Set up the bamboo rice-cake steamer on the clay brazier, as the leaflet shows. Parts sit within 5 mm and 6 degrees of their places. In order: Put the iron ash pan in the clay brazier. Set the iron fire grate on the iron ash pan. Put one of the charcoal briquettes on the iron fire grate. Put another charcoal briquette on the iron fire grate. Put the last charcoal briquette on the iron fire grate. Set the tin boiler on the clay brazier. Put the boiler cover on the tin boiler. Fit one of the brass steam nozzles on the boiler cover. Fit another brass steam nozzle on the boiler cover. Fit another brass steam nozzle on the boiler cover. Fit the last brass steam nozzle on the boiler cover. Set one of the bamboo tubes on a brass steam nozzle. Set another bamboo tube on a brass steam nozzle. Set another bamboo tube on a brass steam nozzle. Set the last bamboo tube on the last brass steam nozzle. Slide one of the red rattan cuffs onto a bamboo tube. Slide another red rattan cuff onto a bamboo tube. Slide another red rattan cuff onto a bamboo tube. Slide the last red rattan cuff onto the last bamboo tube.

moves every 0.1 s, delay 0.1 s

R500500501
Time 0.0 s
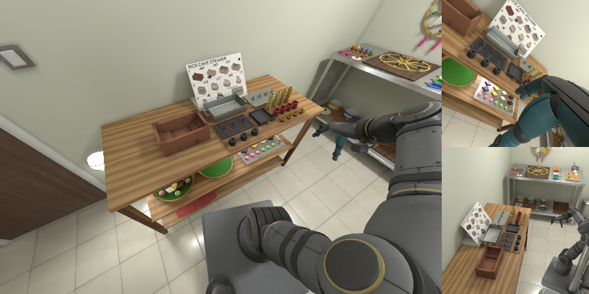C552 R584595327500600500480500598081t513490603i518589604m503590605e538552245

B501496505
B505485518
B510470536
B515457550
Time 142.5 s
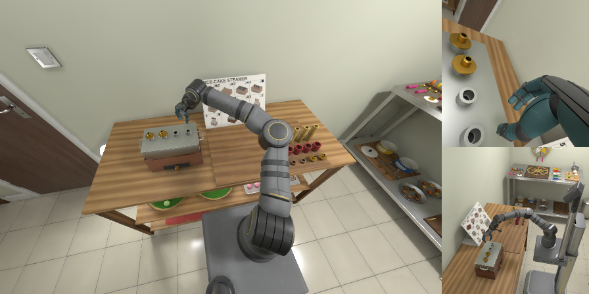C552 R457621390498600499426499567032t513517605i520562605m506561605e541587330

R564507536500510500500e529507495
R564507535500510500500e526507495
R565507534500511500500e524507495
R565507531500511499500e522506494
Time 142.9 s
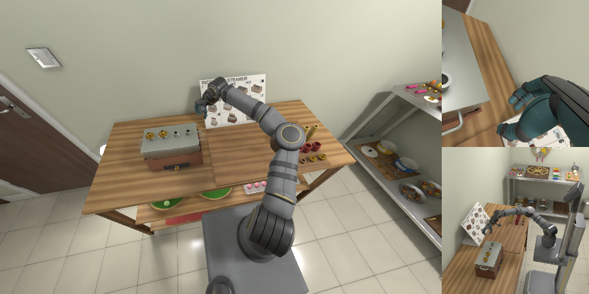C552 R478624402498600499434499575032t513517605i520562605m506561605e551589329

R567507528500511499500e523506492
R568508524500511499500e523506492
R570508520500511500500e525506490
R570508516500511500500e526506488
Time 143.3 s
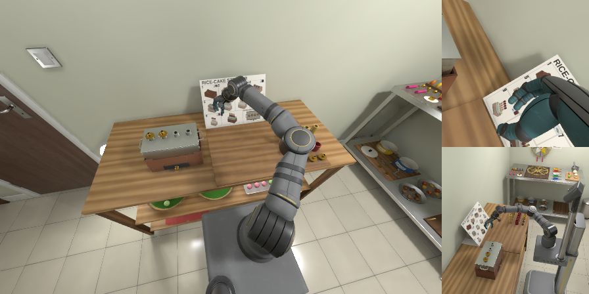C552 R500626411499600499444500583032t513517605i520562605m506561605e558592326

R571508511500511500500e527505485
R572508506500511499500e528505483
R572508501500512499500e529504480
R572508496500512499500e530503477
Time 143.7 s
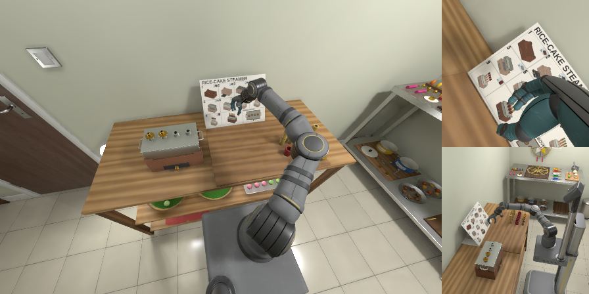C552 R523629414498600500455500589032t513517605i520562605m506561605e567593322

R571508490500511499500e530503475
R570508486500511499500e530503471
R569508481500511500500
R568507478500511500500
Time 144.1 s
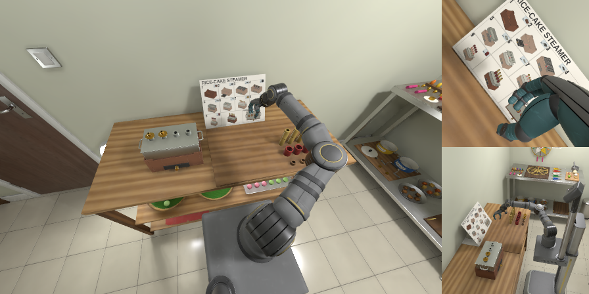C552 R546632411499600500467500594032t513517605i520562605m506561605e577595314

R567507474500511500500
R566507471500510499500e524502462
R564507467499510500500e523506459
R562507465499510500500
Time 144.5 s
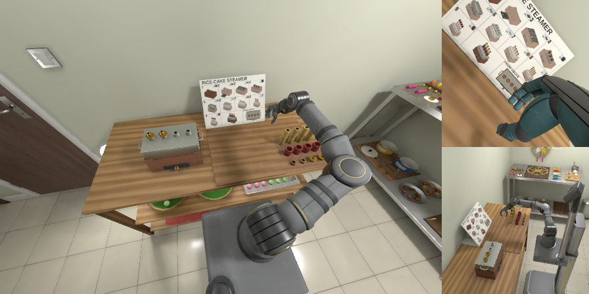C552 R568634402499600501478499598032t513517605i520562605m506561605e586595302

R561508463499510500500
R561509462500509499500
R561511462500509499500e513509461
R560512463500509500500
